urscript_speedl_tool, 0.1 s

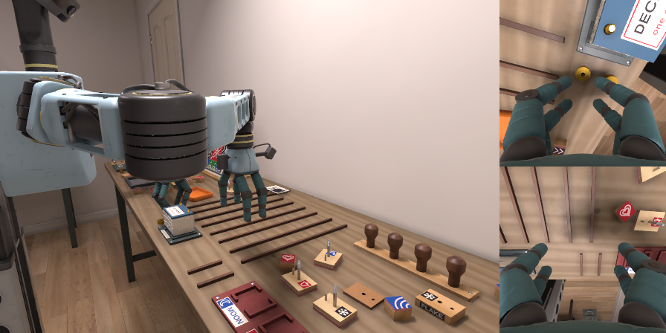R -26 231 627, -1 100 0, 52 1 -86, 94, tips 19 -55 131, 19 55 131, -19 55 131, -19 -55 131. L -251 310 875, 1 100 0, -69 1 -72, 29, tips 18 23 131, 19 -22 131, -19 -23 131, -19 24 132. Base. Camera 357, -1 22 98, 100 4 0

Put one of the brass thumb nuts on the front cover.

speedl(in_tool([0.000, 0.000, 0.000, 0.00, 0.00, 0.00]), a=5) # right
rq_move(39) # right
set_thumb([0.000, 0.000, 0.000]) # right
set_index([0.000, 0.000, 0.000]) # right
set_middle([0.000, 0.000, 0.000]) # right
set_ring([0.000, 0.000, 0.000]) # right
speedl(in_tool([-0.002, 0.001, 0.085, 0.00, 0.00, 0.00]), a=5) # left
rq_move(187) # left
set_thumb([0.000, 0.000, 0.000]) # left
set_index([0.000, 0.000, 0.000]) # left
set_middle([0.000, 0.000, 0.000]) # left
set_ring([0.000, 0.000, 0.000]) # left
set_base([0.000, 0.000, 0.00])
